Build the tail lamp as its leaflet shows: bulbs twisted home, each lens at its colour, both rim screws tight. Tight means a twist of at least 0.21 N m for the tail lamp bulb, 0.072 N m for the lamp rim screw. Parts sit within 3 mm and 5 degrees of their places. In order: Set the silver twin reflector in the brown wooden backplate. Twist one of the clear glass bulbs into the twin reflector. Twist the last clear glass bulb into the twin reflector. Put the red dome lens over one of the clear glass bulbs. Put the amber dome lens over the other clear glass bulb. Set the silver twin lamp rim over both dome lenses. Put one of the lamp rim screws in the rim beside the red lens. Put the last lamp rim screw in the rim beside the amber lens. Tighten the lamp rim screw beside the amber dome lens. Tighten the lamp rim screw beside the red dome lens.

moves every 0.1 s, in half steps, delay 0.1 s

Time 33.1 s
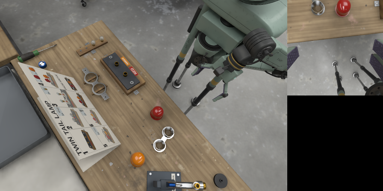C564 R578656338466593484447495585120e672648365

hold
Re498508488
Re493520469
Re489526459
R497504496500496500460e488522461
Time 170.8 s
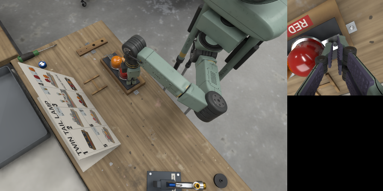C564 R505694363500600500512500401008e579652315

R499500504500570500506
R500500502500530500500
hold
R500500500500492500500
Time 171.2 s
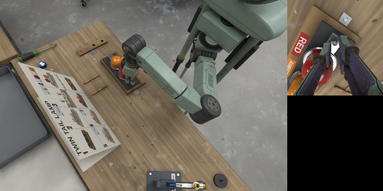C564 R505694364500600500469500405014e576658314

R499500496500450500500e513476504
R499500494500406500500
R501498494500384502500
R503498493500380500500
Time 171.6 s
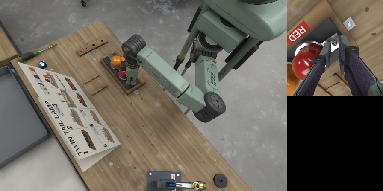C564 R504694363500600500513500401014e578653315

R503500495500378500500e527444516
R503500495500380500500e520464511
R506500497500380502500e517482505
R506500497500380502500e510504496
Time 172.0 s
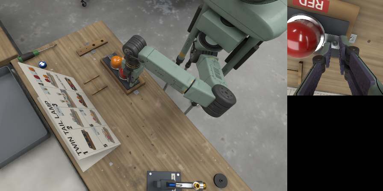C564 R505694362500600500585500447014e583644318

R506500499500378500500e505506495
R506500499502380500500e506502499
R506500501500380500500e506502499
R507500503500378500500e506496501
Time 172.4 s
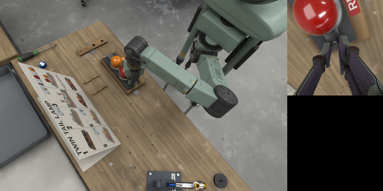C564 R507694361500600500595500531014e585644317

R505500505500378500500e502498500
R505500505500378500500e500504498
R503500506500378500500e496502501
R501500506500382500500e496502501
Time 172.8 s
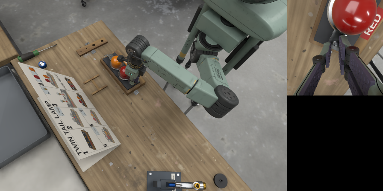C564 R508694362500600500536500593014e585644317

R499498506500380500500e496500501
R499500506500382500500e496496503
R497500507500382500500e492502499
R497500507500384500500e496494503
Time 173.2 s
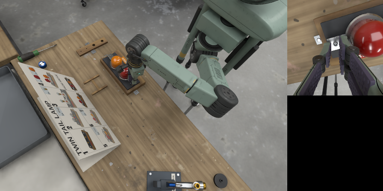C564 R507694364500600500452500588014e585644318

R496500503500416500500e496498501
R498500500500454500486e493514495
R498502500500480500500
R500502500500494500500
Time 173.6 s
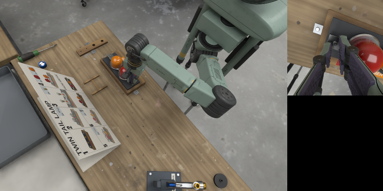C564 R507694364500600500414500551010e583644317

hold
R500500500
hold
hold
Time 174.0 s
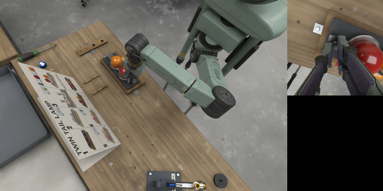C564 R507694364500600500414500550008e583645317

hold
R502500498500550500500
R503500495500600500500
R503500495500620500500e490544486
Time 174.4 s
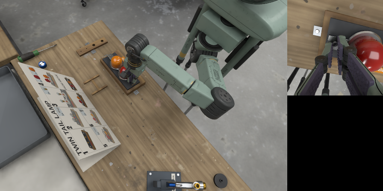C564 R507694364500600500428500570008e583647317

R503500493500622500500e495526493
R501500494500624500500e504506497
R501500494500622500500e502508498
R499500492500624500500e502500500
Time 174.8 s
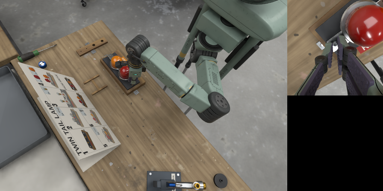C564 R508694363500600500521500598008e582653314

R497500492500622500500e500500500
R495500495500624500500e498500500
R495500495500624500500e498496502
R493500497500626500500e496494503
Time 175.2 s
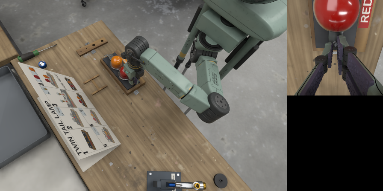C564 R507694362500600501589500545008e581653315

R493500497498622500500e498492502
R494500499500622500500e496494503
R494500501500622500500e494500501
R494500501500622502500e492502501
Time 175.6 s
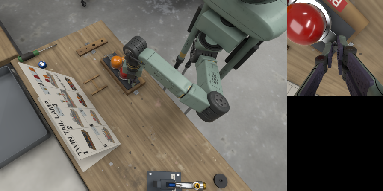C564 R506694362501600500595500469008e581652315

R494500503500624502500e494506499
R495500505500624500500e496492503
R497500505500622500500e492502501
R497500507500624502500
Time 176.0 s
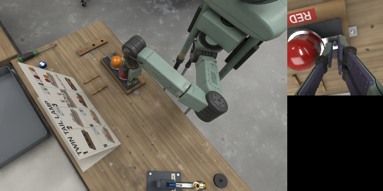C564 R505694363501600500535500406008e579652315

R499500506500616502510e485530494
R499500504500572500506e496506499
R500500502500528500500
hold
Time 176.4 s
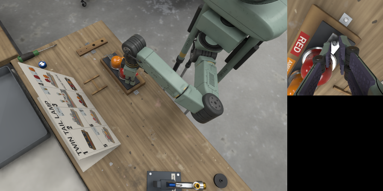C564 R504694363500600500470500405014e577656315

R500500500500492500500
R500500498500452500500
R499498494500408500500
R501498494500384500500
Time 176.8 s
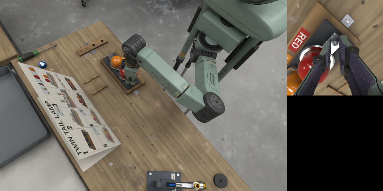C564 R504694363500600500492500400014e578654315

R503500493500380500500e527446514
R505500495500380500500e522460511
R505500493500380500500e517480505
R505500495500380500500e508502499
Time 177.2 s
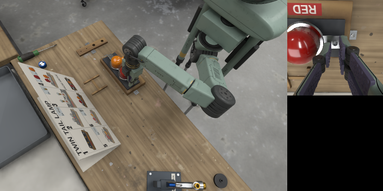C564 R505694362500600500572500430014e582644317

R506500497500380500500e510496500
R506500499500378500500e508500499
R506500501500378500500e508496501
R506500501500380500500e506500499
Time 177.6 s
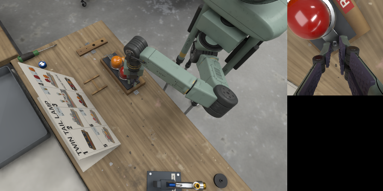C564 R506694361500600500599500511014e584644317

R507500503500382500500e502506498
R505500505500382500500e502500500
R503500506500380500500e500498502
R503498506500378500500e498504498
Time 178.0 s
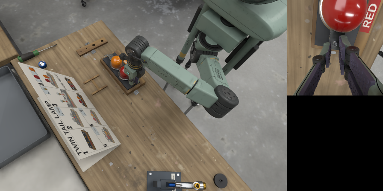C564 R507694362500600500546500589014e585644317

R501500506500380500500e498496502
R499500506500380500500e496498501
R499500506500378500500e494504499
R497500507500378500500e492504499
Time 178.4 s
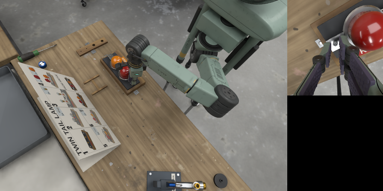C564 R508694363500600500472500596014e585643317

R497500505500386500500e490506500
R496500503500418500500
R498502500500452500486
R500502500500478500500
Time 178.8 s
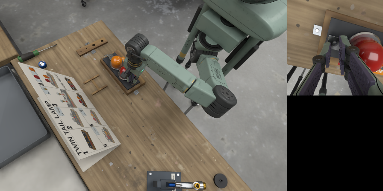C564 R507694364500600500417500555014e584644317

R500500502
Re496506499
hold
hold
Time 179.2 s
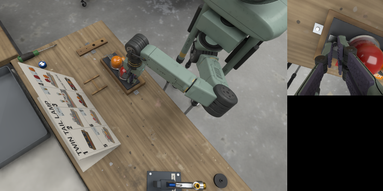C564 R507694364500600500414500550008e584643318

hold
hold
R502500498500550500500
R503500495500600500500
R503500495500620500500
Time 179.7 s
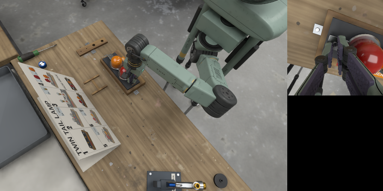C564 R507694364500600500428500570008e583648316

R503500493500622500500e490538489
R501500494500624500500e495526493
R501500494500624500500e502502500
R499500494500622500500e500502500
